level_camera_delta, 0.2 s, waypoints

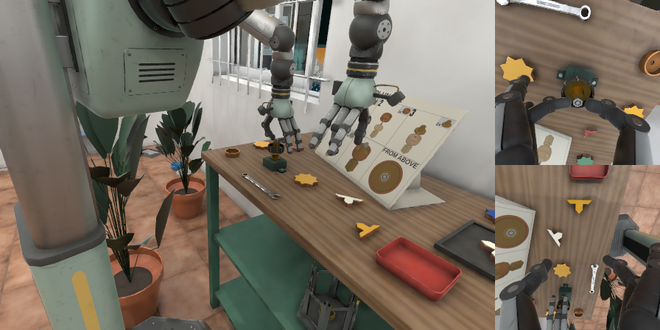R 237 207 597, 0 100 1, -76 0 -65, 80, tips 0 -50 145, 23 102 129, 0 48 147, -23 102 129. L 109 305 873, 0 100 0, -66 0 75, 18, tips 0 20 128, 23 -78 145, 0 -16 130, -23 -79 145. Base. Camera 401, 1 41 91, 100 -4 0

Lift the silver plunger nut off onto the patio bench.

R500500500500500500499t500501500i500500500m500500500r500500500 L500500500501554499499t500499500i500483490m500499500r500483490 B500500500
